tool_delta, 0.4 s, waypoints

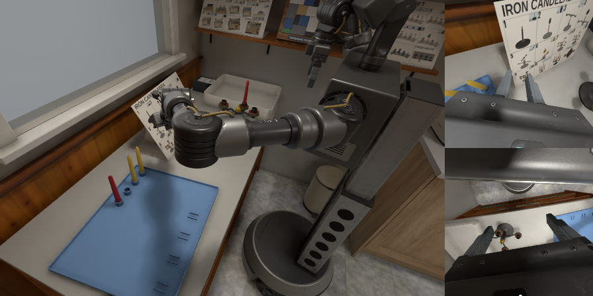R 344 304 788, 0 100 0, -30 0 -95, 110. L -209 536 771, -40 71 58, 82 0 57, 29. Base. Camera 766, 5 64 77, 100 -8 0

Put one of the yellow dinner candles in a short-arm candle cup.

R500500500 L474387509507500492500 B500500500
